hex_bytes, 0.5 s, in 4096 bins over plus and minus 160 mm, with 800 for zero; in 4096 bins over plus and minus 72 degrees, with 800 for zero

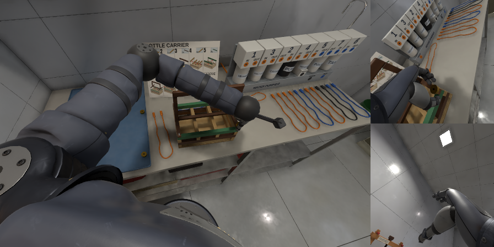R 137 -264 270, 23 2 97, -5 -100 3, 96, tips 15 -12 123, 21 106 124, 4 106 125, -13 107 122, -28 104 102. L 235 503 350, 0 100 0, -48 0 -88, 39, tips 15 -20 125, 24 -74 125, 6 -74 125, -10 -41 64, -22 -40 59. Base. Head 25 55. Camera 644, 0 82 57, 100 0 0

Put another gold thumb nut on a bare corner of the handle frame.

80080080080080080000080080080080080080080080080080080080080080080076E8F669F80B7FA86497D80080080080080080080080080080080D807800800800800800800800800
